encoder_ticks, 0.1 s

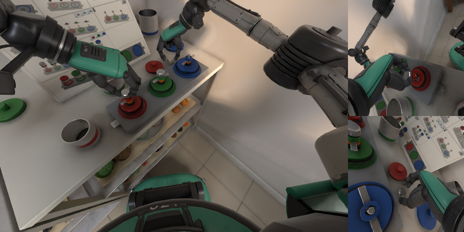R joints 98 22 -79 50 110 -71 -57, 669 -73 28, 0 0 -100, 18 98 0, 37, tips 15 21 125, 24 73 125, 7 73 125, -10 40 66, -21 39 60. L joints 100 65 -76 128 105 -61 -29, 419 86 96, 14 -3 -99, -4 100 -4, 20, tips 16 -30 124, 23 -65 125, 7 -64 125, -10 -43 56, -22 -41 51. Torso joints 152. Base. Camera 182 -12 352, 49 -10 -87, -14 -99 4
3162,2299,1149,2621,3301,1244,1402,37,15,21,125,24,73,125,7,73,125,-10,40,66,-21,39,60,3181,2786,1187,3504,3247,1358,1716,20,16,-30,124,23,-65,125,7,-64,125,-10,-43,56,-22,-41,51,152,0,0,2048

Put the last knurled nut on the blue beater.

3149,2297,1151,2618,3296,1253,1394,37,15,21,125,24,72,125,7,73,125,-10,40,66,-21,39,60,3180,2786,1187,3504,3247,1358,1715,5,17,-41,121,23,-60,124,7,-59,123,-10,-43,56,-21,-41,51,152,0,0,2048
